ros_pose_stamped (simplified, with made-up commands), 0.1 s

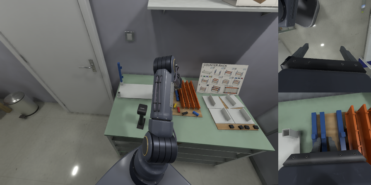R 318 -737 27, 37 -44 -82, -77 -64 0, 26. L 90 440 253, 0 0 -100, -34 94 0, 110. Base. Head -45 48. Camera 26 -57 742, 47 -47 -75, -71 -71 0
right_pose: {position: {x: 0.3179, y: -0.7369, z: 0.0267}, orientation: {x: 0.863, y: -0.405, z: 0.273, w: 0.126}}
right_gripper: {position: 0.0264}
left_pose: {position: {x: 0.0903, y: 0.4398, z: 0.2527}, orientation: {x: -0.172, y: 0.985, z: -0.001, w: 0.002}}
left_gripper: {position: 0.1100}
base: {forward: 0.0000, left: 0.0000, turn_left: 0.000}
head: {pan: -0.787, tilt: 0.842}

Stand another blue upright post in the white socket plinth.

right_pose: {position: {x: 0.3203, y: -0.7371, z: 0.0255}, orientation: {x: 0.863, y: -0.405, z: 0.273, w: 0.126}}
right_gripper: {position: 0.0004}
left_pose: {position: {x: 0.0901, y: 0.4400, z: 0.2526}, orientation: {x: -0.172, y: 0.985, z: -0.001, w: 0.002}}
head: {pan: -0.784, tilt: 0.842}
